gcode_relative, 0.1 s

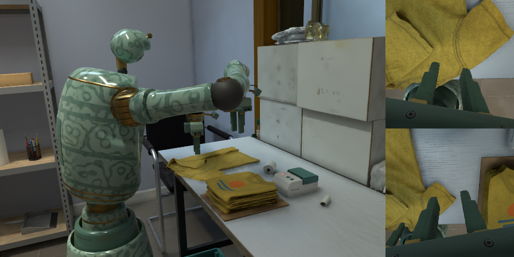R 503 -216 944, 0 1 -100, 17 -99 -1, 31. L 378 -106 851, -1 0 -100, -26 -96 1, 30. Base. Camera -53 -1210 1228, 34 91 -24, 93 -37 -6

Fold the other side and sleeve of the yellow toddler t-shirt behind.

T2 G91 G1 X0.0 Y-0.5 Z-0.1
M100 (base) 0.0 -15.9 0.0
